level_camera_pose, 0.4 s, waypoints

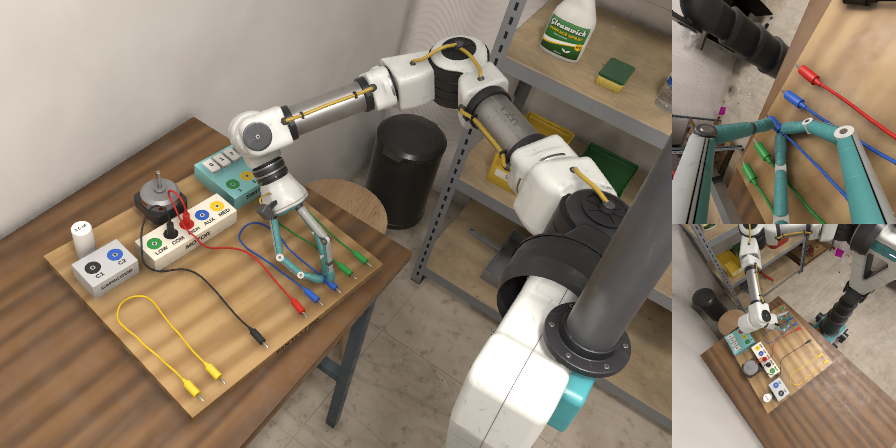R 101 959 733, 51 71 -48, -52 71 48, 11, tips 0 -22 199, 7 -2 196, -7 -1 196. Camera 1807, 10 74 67, 99 -13 0
R525740433551571452448571548011t500500500i500500500m500500500

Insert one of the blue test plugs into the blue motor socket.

R525740433551571452448571548015t500501499i483499493m517499494
